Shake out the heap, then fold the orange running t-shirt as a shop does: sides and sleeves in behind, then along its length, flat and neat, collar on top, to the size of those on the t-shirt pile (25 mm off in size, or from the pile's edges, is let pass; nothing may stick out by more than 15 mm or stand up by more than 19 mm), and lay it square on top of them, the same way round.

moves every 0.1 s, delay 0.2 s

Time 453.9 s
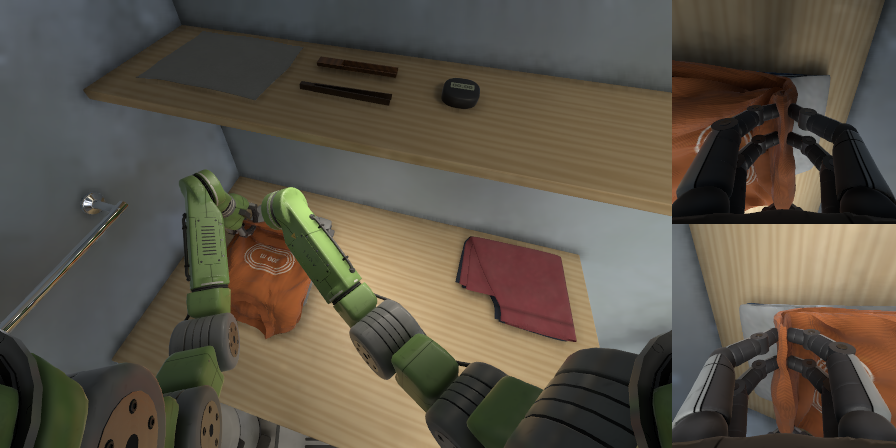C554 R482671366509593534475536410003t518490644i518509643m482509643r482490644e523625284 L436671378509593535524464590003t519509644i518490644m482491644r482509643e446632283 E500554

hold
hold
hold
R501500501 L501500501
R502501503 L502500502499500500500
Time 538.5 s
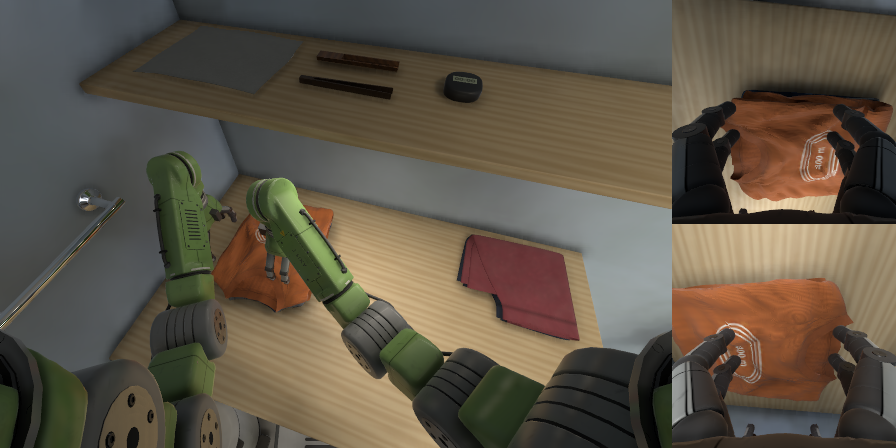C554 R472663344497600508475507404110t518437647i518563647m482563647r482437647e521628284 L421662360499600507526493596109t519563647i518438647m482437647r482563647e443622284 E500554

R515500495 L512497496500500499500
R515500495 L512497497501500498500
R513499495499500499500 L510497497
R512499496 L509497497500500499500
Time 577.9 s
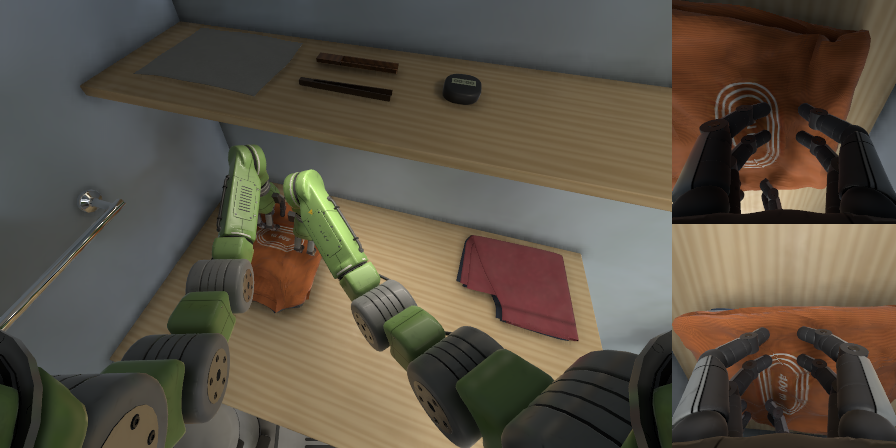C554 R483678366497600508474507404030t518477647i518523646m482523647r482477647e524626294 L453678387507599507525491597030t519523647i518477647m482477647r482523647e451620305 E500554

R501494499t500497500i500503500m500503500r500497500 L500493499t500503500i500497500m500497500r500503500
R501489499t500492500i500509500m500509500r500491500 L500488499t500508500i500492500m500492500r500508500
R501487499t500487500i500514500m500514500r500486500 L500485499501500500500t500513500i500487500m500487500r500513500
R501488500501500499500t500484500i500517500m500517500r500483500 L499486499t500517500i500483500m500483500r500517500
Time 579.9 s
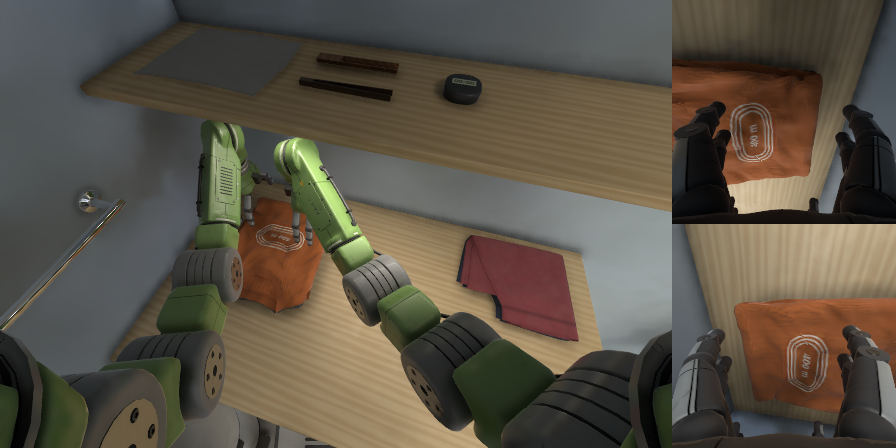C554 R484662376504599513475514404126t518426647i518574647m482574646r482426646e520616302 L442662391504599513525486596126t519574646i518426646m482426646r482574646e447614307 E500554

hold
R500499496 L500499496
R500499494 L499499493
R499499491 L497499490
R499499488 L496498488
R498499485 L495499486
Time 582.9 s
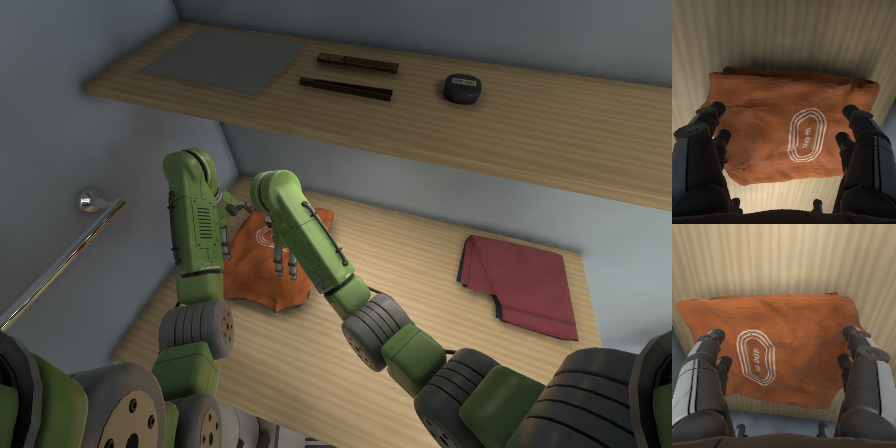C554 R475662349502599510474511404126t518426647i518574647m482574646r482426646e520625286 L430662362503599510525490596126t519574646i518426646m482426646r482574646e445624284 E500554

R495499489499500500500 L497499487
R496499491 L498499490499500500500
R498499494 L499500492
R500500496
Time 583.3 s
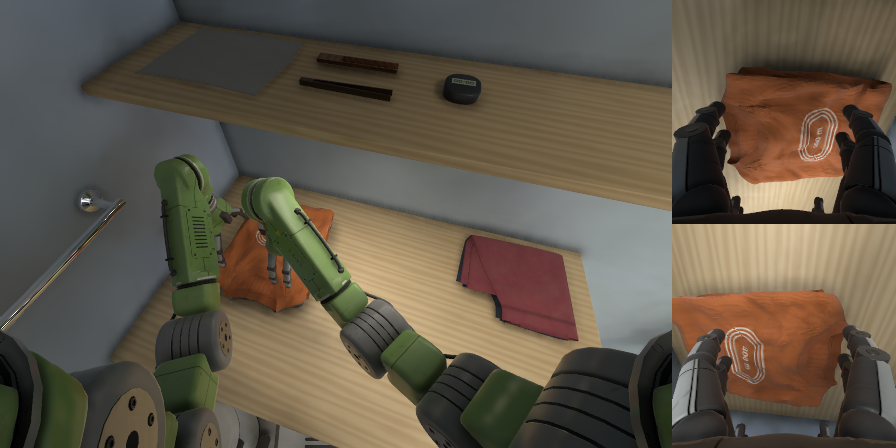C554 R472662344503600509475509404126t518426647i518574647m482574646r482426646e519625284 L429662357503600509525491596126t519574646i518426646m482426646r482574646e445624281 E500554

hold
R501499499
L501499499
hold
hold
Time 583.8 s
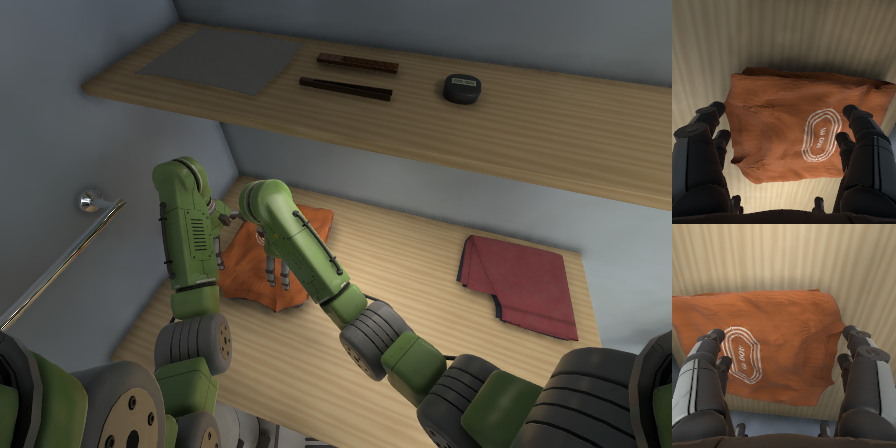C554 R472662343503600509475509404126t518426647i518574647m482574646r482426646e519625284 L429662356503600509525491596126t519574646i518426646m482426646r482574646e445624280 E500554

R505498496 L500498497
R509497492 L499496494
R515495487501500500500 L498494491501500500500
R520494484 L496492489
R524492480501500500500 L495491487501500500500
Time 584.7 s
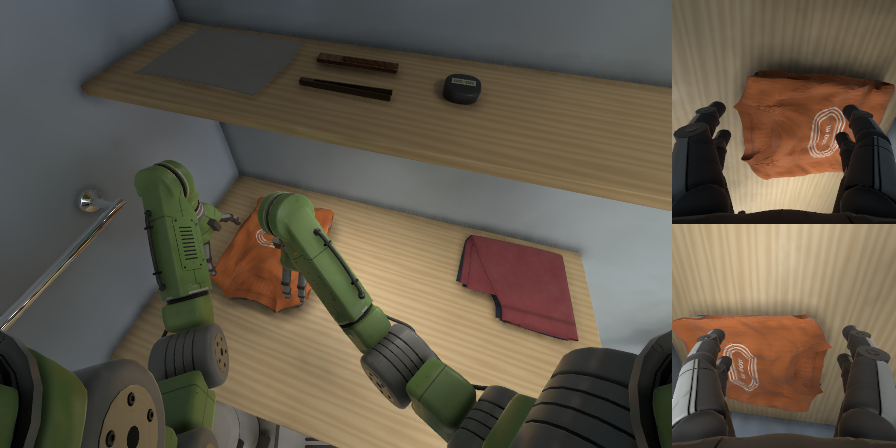C554 R485658332503599512475512404126t518426647i518574647m482574646r482426646e530628272 L425656349503599512525488596126t519574646i518426646m482426646r482574646e445624274 E500554

R527492477501500499500 L494490485501500499500
R527492478501500499500 L494490485502500499500
R528492478502500499500 L494490485
R528492477 L494490485501500500500
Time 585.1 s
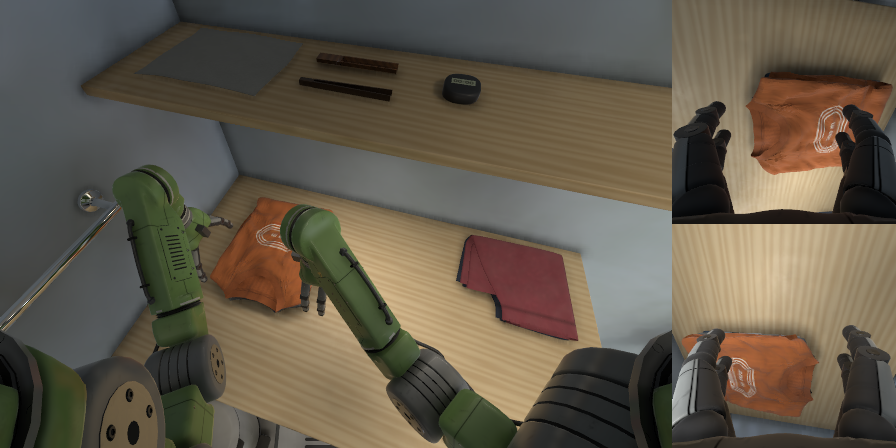C554 R497654323503599514475515404126t518426647i518574647m482574646r482426646e540626262 L422652343504599514525485596126t519574646i518426646m482426646r482574646e445623269 E500554

R528492477501500499500 L494490485501500500500
R527492478501500499500 L494490485502500500500
R527492478501500499500 L494490485502500499500
R528492477501500499500 L493490485
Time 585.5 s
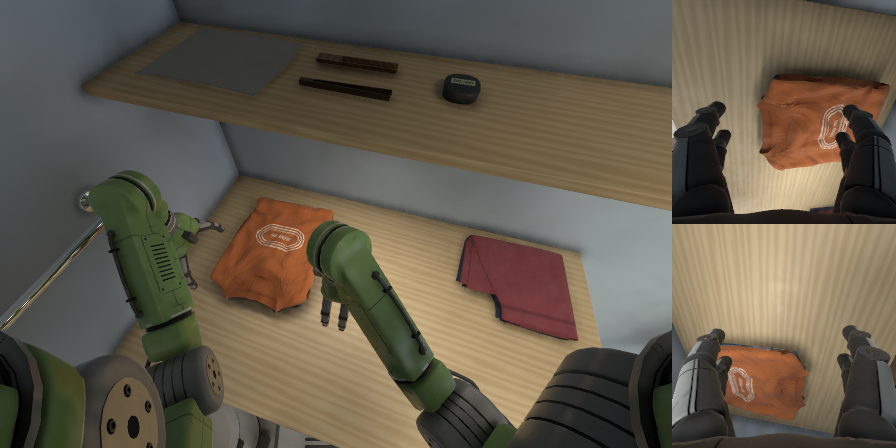C554 R508650314504598517475517405126t518426647i518574647m482574646r482426646e549625251 L419648337504598517525483595126t519574646i518426646m482426646r482574646e445621264 E500554

R527493477502500499500 L493490486501500500500
R524493480 L494491487501500500500
R521494483501500499500 L496492488501500500500
R517495487 L496494491501500500500
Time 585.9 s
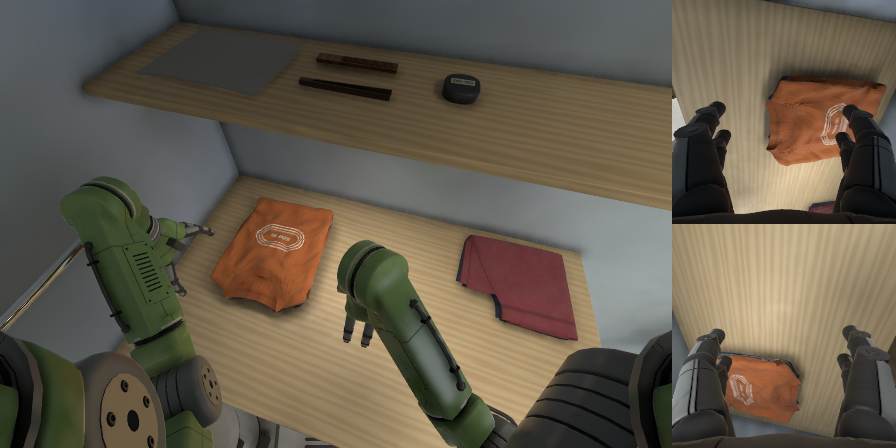C554 R519647306504598520475520405126t518426647i518574647m482574646r482426646e558623241 L416644332505598519525480595126t519574646i518426646m482426646r482574646e446619261 E500554

R512497490500500499500 L497496494
Re504499495 Le502495496
R502500498
L500500499
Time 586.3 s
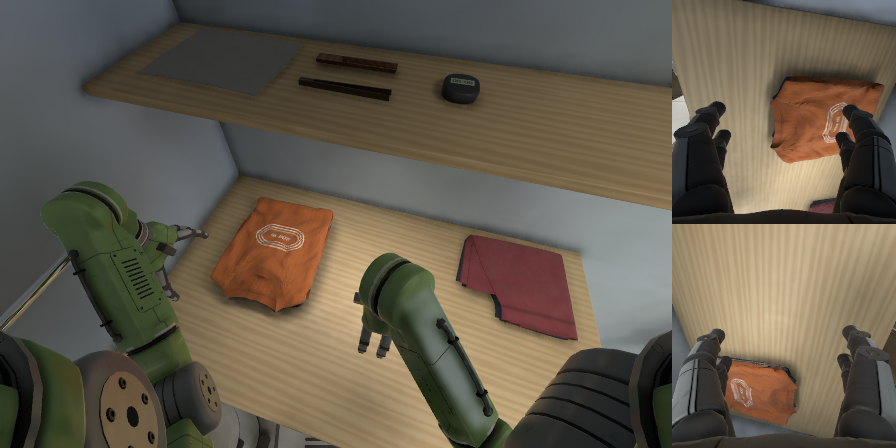C554 R524646302505598520475521405126t518426647i518574647m482574646r482426646e561622236 L415643329505598520525479595126t519574646i518426646m482426646r482574646e447617259 E500554

hold
hold
hold
hold
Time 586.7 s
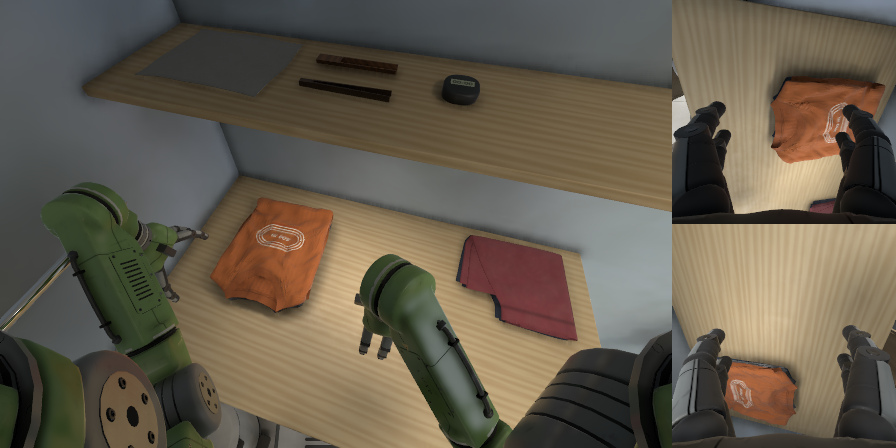C554 R524646302505598520475521405126t518426647i518574647m482574646r482426646e561622235 L415643329505598520525480595126t519574646i518426646m482426646r482574646e447617258 E500554

L500500500
hold
hold
hold
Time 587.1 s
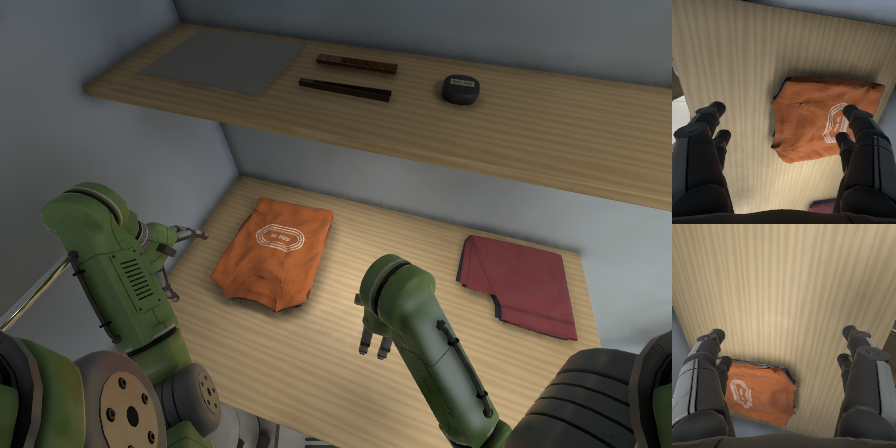C554 R524646302505598520475521405126t518426647i518574647m482574646r482426646e561622236 L415643329505598520525480595126t519574646i518426646m482426646r482574646e447617258 E500554

hold
hold
hold
hold
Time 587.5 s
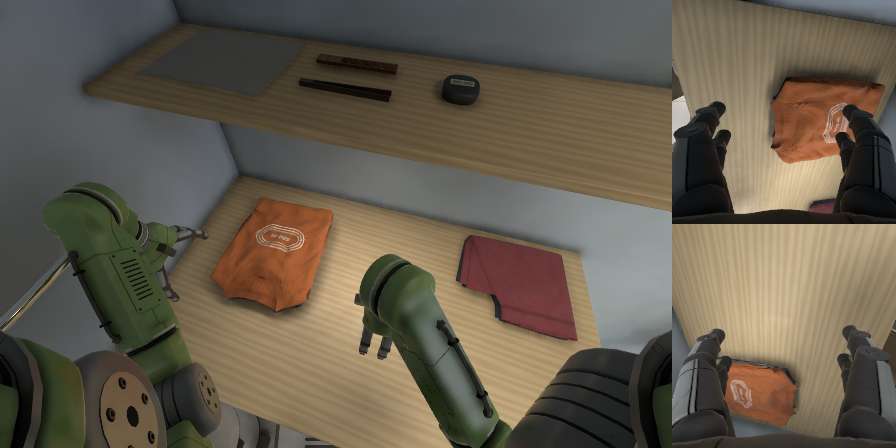C554 R524646302505598520475521405126t518426647i518574647m482574646r482426646e561622236 L415643329505598520525480595126t519574646i518426646m482426646r482574646e447617258 E500554

done
